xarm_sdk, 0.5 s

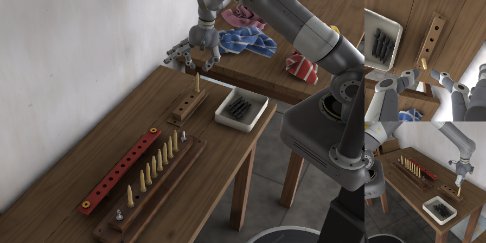R 671 20 986, 7 7 -100, 74 66 10, 27, tips 0 -26 176, 30 124 157, 0 24 178, -30 125 157. Base. Camera -414 982 1965, 58 -47 -66, -62 -78 1
arm.set_servo_cartesian([671.2, 20.1, 986.2, 174.4, -0.7, 131.8])
arm.set_gripper_position(152)
arm.move_thumb(0.0, -26.4, 175.7)
arm.move_index(30.3, 124.4, 157.0)
arm.move_middle(0.0, 24.1, 178.1)
arm.move_ring(-30.3, 124.5, 157.2)
base.move(0.0, 0.0, 0.0)

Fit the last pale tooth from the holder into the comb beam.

arm.set_servo_cartesian([678.2, 23.5, 924.0, 174.3, -0.1, 132.4])
arm.set_gripper_position(153)
arm.move_thumb(0.0, -26.5, 175.7)
arm.move_middle(0.0, 23.9, 178.1)
arm.move_ring(-30.3, 124.3, 158.0)
